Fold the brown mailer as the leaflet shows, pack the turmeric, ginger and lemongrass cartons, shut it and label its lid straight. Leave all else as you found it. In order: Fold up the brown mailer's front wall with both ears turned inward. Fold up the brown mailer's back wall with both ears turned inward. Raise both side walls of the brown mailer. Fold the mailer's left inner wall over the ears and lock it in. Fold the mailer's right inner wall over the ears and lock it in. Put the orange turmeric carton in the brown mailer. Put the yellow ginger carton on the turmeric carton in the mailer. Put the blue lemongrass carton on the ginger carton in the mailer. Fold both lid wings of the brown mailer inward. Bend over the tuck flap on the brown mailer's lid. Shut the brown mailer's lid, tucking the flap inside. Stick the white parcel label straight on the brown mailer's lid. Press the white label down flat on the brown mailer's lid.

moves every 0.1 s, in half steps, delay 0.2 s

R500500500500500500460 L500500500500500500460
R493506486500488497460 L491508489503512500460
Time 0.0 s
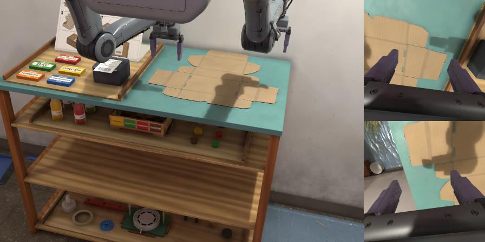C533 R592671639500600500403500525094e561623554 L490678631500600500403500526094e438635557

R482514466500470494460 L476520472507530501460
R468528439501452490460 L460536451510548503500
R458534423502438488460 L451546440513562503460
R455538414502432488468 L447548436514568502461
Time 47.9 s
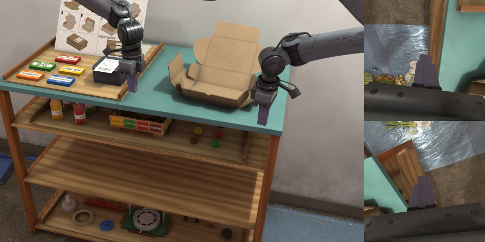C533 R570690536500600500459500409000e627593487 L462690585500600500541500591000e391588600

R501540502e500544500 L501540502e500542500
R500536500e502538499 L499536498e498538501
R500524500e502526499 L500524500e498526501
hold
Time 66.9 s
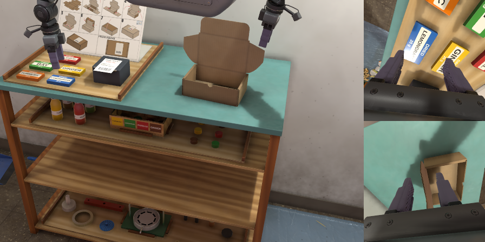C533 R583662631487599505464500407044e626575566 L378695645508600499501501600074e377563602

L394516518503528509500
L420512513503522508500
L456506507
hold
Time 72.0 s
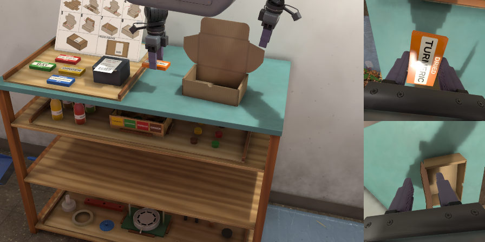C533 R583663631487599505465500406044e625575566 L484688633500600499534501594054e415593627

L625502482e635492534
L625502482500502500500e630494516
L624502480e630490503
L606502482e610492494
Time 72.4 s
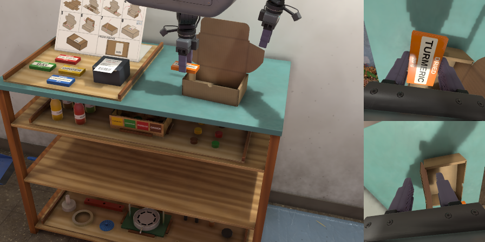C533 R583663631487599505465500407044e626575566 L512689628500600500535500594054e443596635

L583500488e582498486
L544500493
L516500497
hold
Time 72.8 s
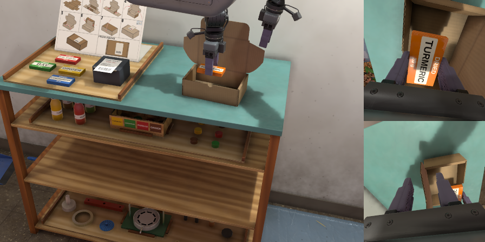C533 R583663631487599505465500407044e626575566 L536689625500600500535500594054e468594633

hold
L501522502
L499546503
L499568503
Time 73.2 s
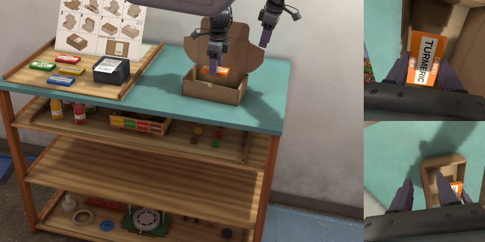C533 R583663631487599505465500406044e625575566 L538689624500600500535500593054e470595633

L499580504
L501584504
L501578504499498498514
L501548502
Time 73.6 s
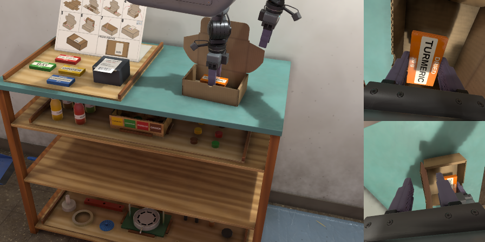C533 R583663631487599505465500407044e625575566 L538703625500600500536500593054e472600628

L498514501500500500500
hold
hold
hold
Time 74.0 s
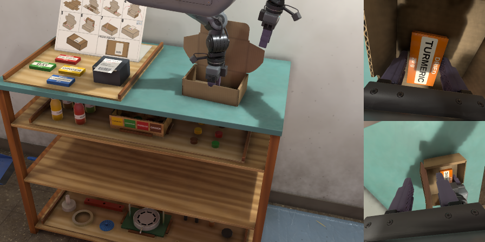C533 R583663631487599505465500407044e625575566 L538714626500600500535500594068e475604624

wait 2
L500468500
L498432501e480470533
L487404506
L467396509500500500506
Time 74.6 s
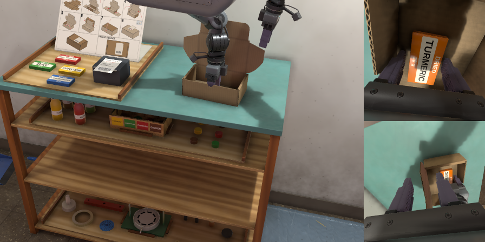C533 R583663631487599505465500407044e626575566 L538711625500600500535500594068e474603625

L430424518500498500500
L395464526
L377494530498498501500
L375510531500498500500e383480505
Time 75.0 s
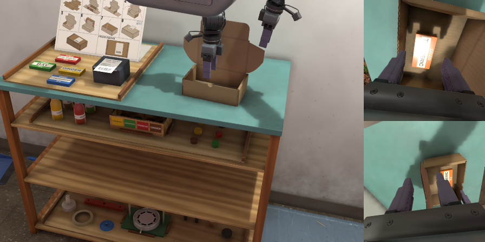C533 R583662631487599505465500407044e626575566 L530692628501600500535499594068e461595634

L377514530500498500500e389478496
L377512530500496500500e390476489
L377508530
L377504530
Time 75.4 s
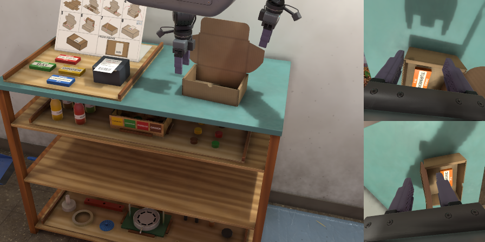C533 R583663631487599505465500407044e626575566 L502692635501600500533499594074e435591636

L378500532500498500500
L376496533
L378492532498498501500
L378490532
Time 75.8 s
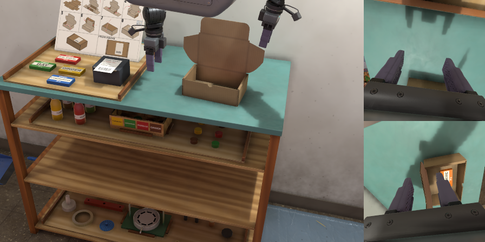C533 R583663631487599505465500407044e626575566 L475693642500600501531499595074e412584630

L376492532500498500500e434454463
L375498531
L377502530500498500500
L379508529501496502500
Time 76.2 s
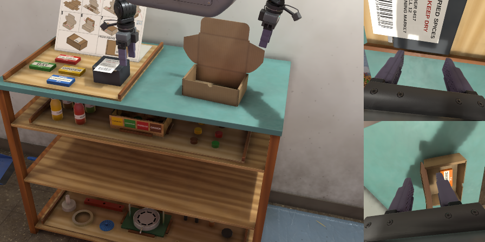C533 R583663631487599505465500407044e626575566 L447691649500600500530500595074e395575622

L378514532
L378520532500498500500
L379524529
L385526527
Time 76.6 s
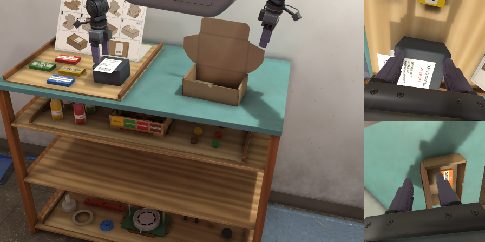C533 R583663631487599505465500407044e626575566 L419693656500600500528500596074e387570615

L402524523500498500500
L426518519
L459508510
L486502503
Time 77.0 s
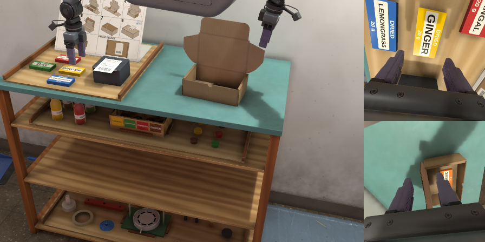C533 R583663631487599505465500407044e626575566 L394698661500600499527501596074e387572614

hold
hold
hold
hold
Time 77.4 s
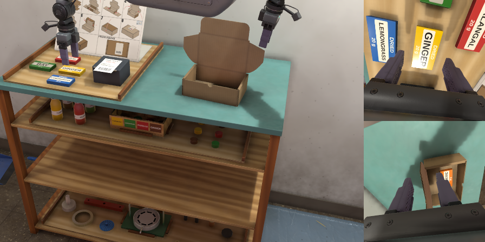C533 R583663631487599505465500407044e626575566 L389699663500600499527500596074e387573614

hold
L503500501
hold
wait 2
L500526500500500500497
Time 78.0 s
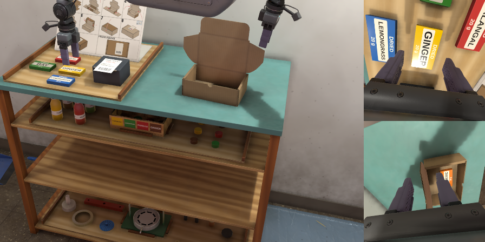C533 R583663631487599505465500407044e626575566 L389699663500600499527500596074e387573614

L498552501e529530517
L499562498
L499554503
L499534498
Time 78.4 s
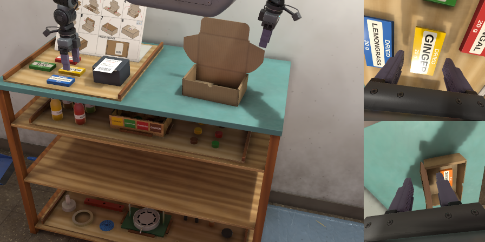C533 R583663631487599505465500407044e626575566 L389707663500600499527501596074e390577616

L500510500501500502497
hold
L500500500502500499497
hold
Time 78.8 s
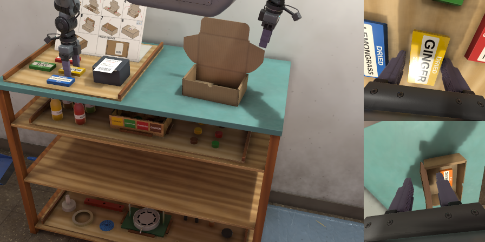C533 R583663631487599505465500406044e625575566 L389713663500600499527501596068e395583618

L500500500500500500497
L501498502
L500500500500500500497
hold
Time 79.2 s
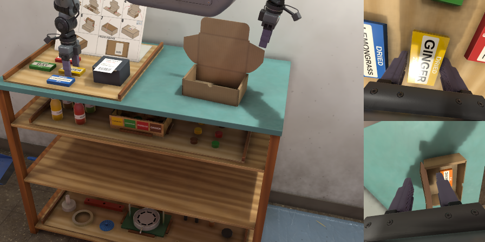C533 R583663631487599505465500407044e625575566 L389713663500600500527500596062e395583618

L500500500500500500497
hold
L500500500500500500497
hold
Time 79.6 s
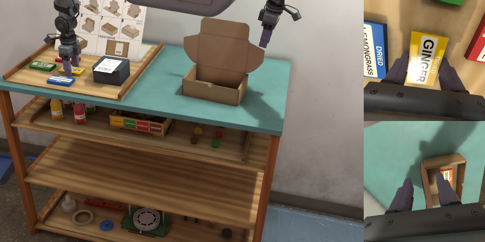C533 R583663631487599505465500407044e625575566 L389713663500600500527500596056e395582618

L500500500500500500497
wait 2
L500468500
L506436498
L530420494
L568422483499500496500
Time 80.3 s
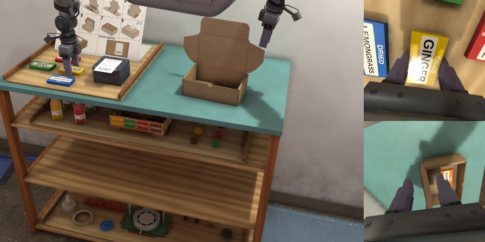C533 R583663631487599505465500407044e625575566 L389710663500600500527500596054e393580617

L597440475498502494500
L608458471496502495500
L617472470
L619478471499502496500
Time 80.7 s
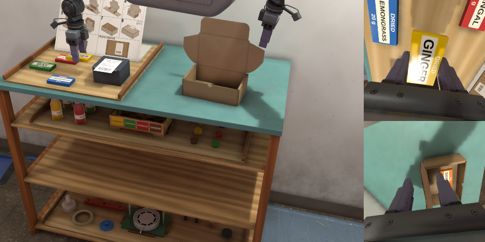C533 R583663631487599505465500407044e626575566 L402694660502600500527500596054e385568613

L621484471
L619490469499502498500e529514530
L620494469
L619496471
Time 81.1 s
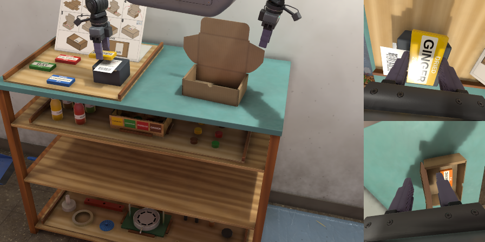C533 R583663631487599505465500407044e625575566 L428689653504600499528500596054e387569615

L619502469498502501500
L619504469501502502500
L619504469501502504500e577536545
L617506470e590536545
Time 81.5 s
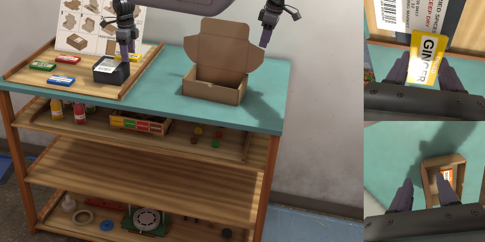C533 R583663631487599505465500407044e625575566 L455688646504600498530500595054e397575623

L617506472501502502500
L619506469501502502500
R500500500 L619504469501502502500
L619502471501504502500
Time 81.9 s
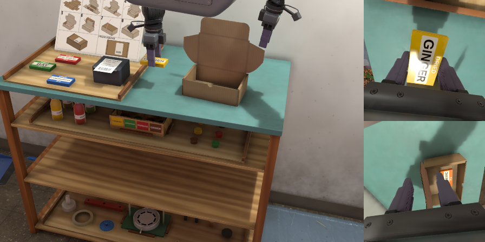C533 R583663631487599505465500407044e625575566 L481689640502600499531500595054e416584633

L619500471e617522514
L619498471501502502500
L617498472
L615498471500502500500
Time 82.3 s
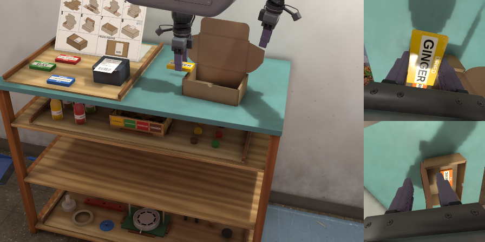C533 R583663631487599505465500407044e625575566 L508690633501600500533500594054e441591637

L598498477500504500500
L574496483
L541498490
hold
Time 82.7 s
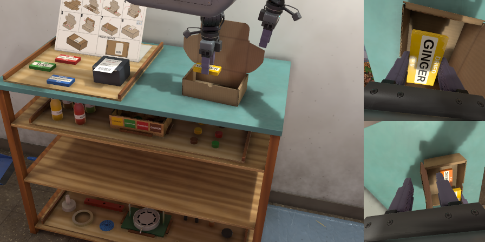C533 R583663631487599505465500407044e625575566 L533689627500600500535500594054e465594634

hold
hold
hold
hold
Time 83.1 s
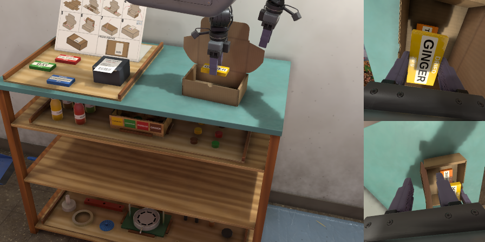C533 R583663631487599505465500406044e625575566 L538689626500600500535500594054e470594633

L501518502
L501540502
L499556498
L499568498
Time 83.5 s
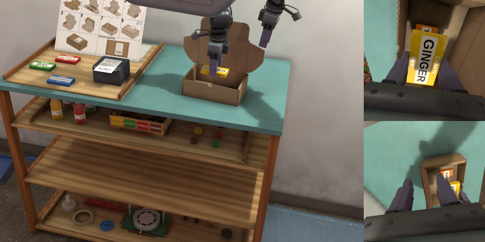C533 R583663631487599505465500407044e626575566 L538692626500600500535500594054e470595633

L500572500
L502566499499500498514
L500540500
L500512500
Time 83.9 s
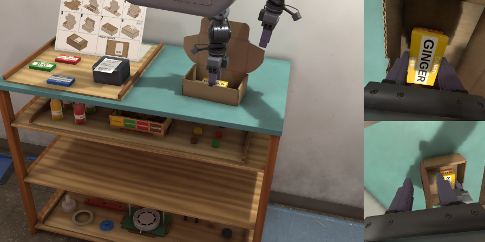C533 R583663631487599505465500407044e625575566 L538707626500600500535501594054e473601628

hold
hold
hold
hold
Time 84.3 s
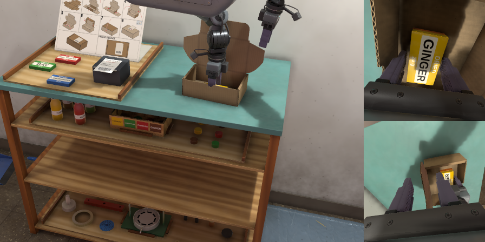C533 R583663631487599505465500406044e625575566 L538710626500600499535500594068e474603626

hold
L500468500e495482517
L496432501
L476412504
L448410503500500500506
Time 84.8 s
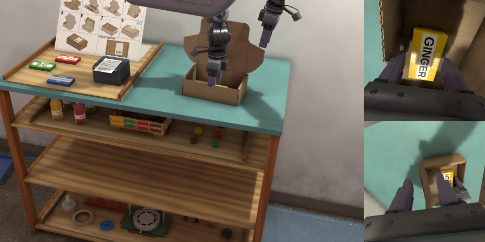C533 R583663631487599505465500407044e626575566 L538705626500600500535500594068e474601627

L414440509
L386478512500498500500
L372504510e376484509
L370512511499498498500e377482498
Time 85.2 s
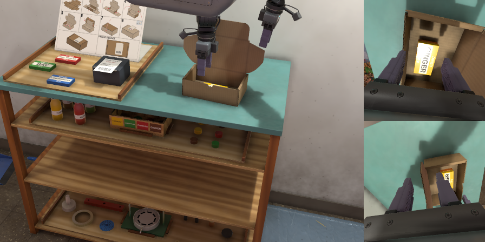C533 R583663631487599505465500407044e626575566 L524690627501600500535499594068e459594635

L373512512e377480488
L374512510502498499500e381476480
L374508510e385468472
L373504512502498499500e388462465
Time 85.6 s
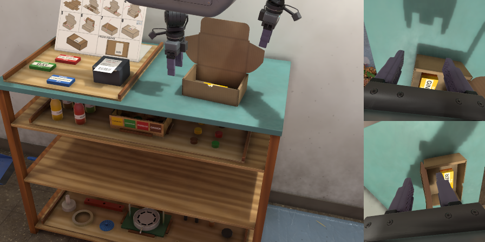C533 R583663631487599505465500407044e626575566 L495692630502600500533499594074e431590635

L373498512502498499500e393456459
L372496510502498499500
L373494512504496499500
L376494514
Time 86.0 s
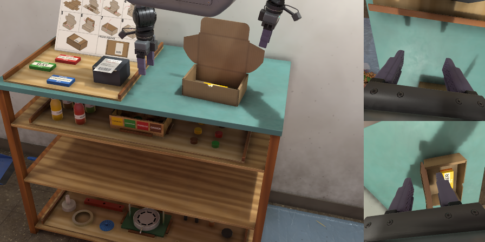C533 R583663631487599505465500407044e625575566 L467692632502600502532497595074e406582628

L373498512503498501500
L373500512503498501500
L374504510500498500500
L373508512498498501500
